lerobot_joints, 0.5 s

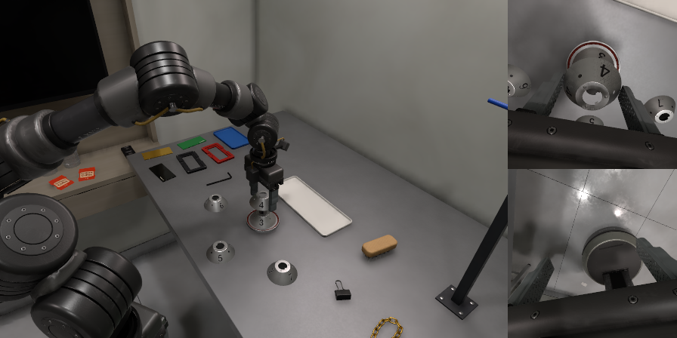R joints 130 -16 -127 76 -49 48 -172, 524 67 184, 0 0 -100, 0 -100 0, 110. L joints 121 19 124 83 47 33 43, 483 613 90, 0 1 -100, 85 -52 0, 74. Torso joints 607. Camera 745 -49 674, -33 76 -56, 92 40 0
{"right_j1.pos": 129.7, "right_j2.pos": -16.3, "right_j3.pos": -127.4, "right_j4.pos": 76.2, "right_j5.pos": -48.5, "right_j6.pos": 47.7, "right_j7.pos": -172.3, "right_grip.pos": 100, "left_j1.pos": 120.7, "left_j2.pos": 18.6, "left_j3.pos": 124.5, "left_j4.pos": 83.5, "left_j5.pos": 47.4, "left_j6.pos": 33.2, "left_j7.pos": 42.6, "left_grip.pos": 67, "t1.pos": 607.4}

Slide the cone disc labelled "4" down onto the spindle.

{"right_j1.pos": 129.6, "right_j2.pos": -16.3, "right_j3.pos": -127.4, "right_j4.pos": 76.1, "right_j5.pos": -48.5, "right_j6.pos": 47.8, "right_j7.pos": -172.3, "right_grip.pos": 100, "left_j1.pos": 119.1, "left_j2.pos": 19.2, "left_j3.pos": 125.7, "left_j4.pos": 83.1, "left_j5.pos": 47.2, "left_j6.pos": 32.1, "left_j7.pos": 43.1, "left_grip.pos": 64, "t1.pos": 607.4}
